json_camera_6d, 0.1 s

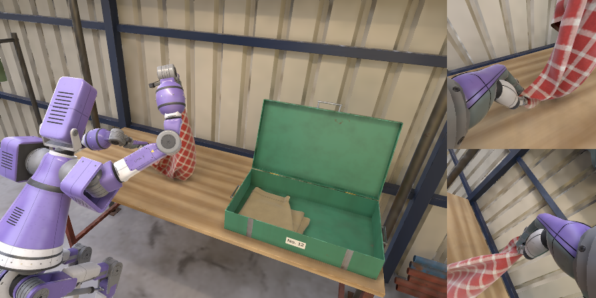R -231 -273 1375, 19 58 79, -21 -76 61, 0, tips 15 45 122, 21 54 124, 4 54 124, -12 51 122. L -420 54 1596, 40 87 30, -49 47 -73, 0, tips 15 -40 125, 21 -54 126, 5 -53 126, -13 -46 122. Base. Camera 947, 4 -87 -48
{"right": {"position": [-0.231, -0.273, 1.375], "rotation": [-0.957, 0.289, 0.023, -0.215, -0.760, 0.613], "gripper": 0.000, "thumb": [0.015, 0.045, 0.122], "index": [0.021, 0.054, 0.124], "middle": [0.004, 0.054, 0.124], "ring": [-0.012, 0.051, 0.122]}, "left": {"position": [-0.420, 0.054, 1.596], "rotation": [0.776, -0.143, -0.615, -0.492, 0.472, -0.731], "gripper": 0.000, "thumb": [0.015, -0.040, 0.125], "index": [0.021, -0.054, 0.126], "middle": [0.005, -0.053, 0.126], "ring": [-0.013, -0.046, 0.122]}, "base": [0.000, 0.000, 0.000]}

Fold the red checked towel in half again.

{"right": {"position": [-0.225, -0.268, 1.378], "rotation": [-0.958, 0.288, 0.020, -0.214, -0.756, 0.619], "gripper": 0.000, "thumb": [0.017, 0.051, 0.119], "index": [0.020, 0.049, 0.123], "middle": [0.004, 0.052, 0.123], "ring": [-0.012, 0.052, 0.122]}, "left": {"position": [-0.436, 0.032, 1.601], "rotation": [0.796, -0.092, -0.598, -0.489, 0.484, -0.726], "gripper": 0.000, "thumb": [0.016, -0.056, 0.119], "index": [0.020, -0.043, 0.122], "middle": [0.004, -0.047, 0.123], "ring": [-0.013, -0.046, 0.122]}, "base": [0.000, 0.000, 0.000]}
